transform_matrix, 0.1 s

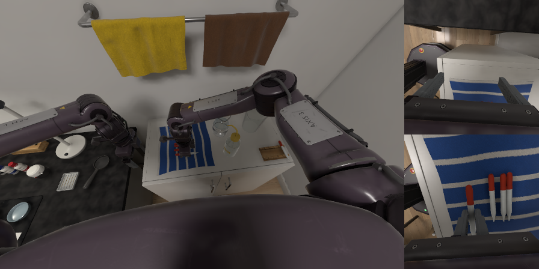R 424 39 406, -1 0 -100, 100 -1 -1, 13. L 417 261 472, 0 0 -100, 100 0 0, 110. Base. Camera 126 -5 1040, 53 -6 -84, -11 -99 0
right matrix: 0.010 1.000 -0.009 0.424 1.000 -0.010 0.002 0.039 0.002 -0.009 -1.000 0.406; gripper: 0.013
left matrix: 0.004 1.000 -0.002 0.417 1.000 -0.004 -0.004 0.261 -0.004 -0.002 -1.000 0.472; gripper: 0.110
base: 0.000 0.000 0.000

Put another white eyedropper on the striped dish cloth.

right matrix: -0.028 1.000 -0.001 0.437 1.000 0.028 0.004 0.048 0.004 -0.001 -1.000 0.386; gripper: 0.010
left matrix: 0.004 1.000 -0.003 0.417 1.000 -0.004 -0.003 0.261 -0.003 -0.003 -1.000 0.472
